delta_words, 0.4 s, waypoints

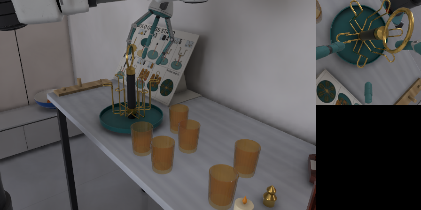R -43 261 980, -33 92 -22, -85 -19 49, 98, tips 0 -54 199, 51 31 199, -47 27 199. Base. Camera 482, 0 41 91, 100 -1 0

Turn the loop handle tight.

R right 9 down 1 near 24 ccw 23 close 4t500500500i494496501m500500500 B500500500
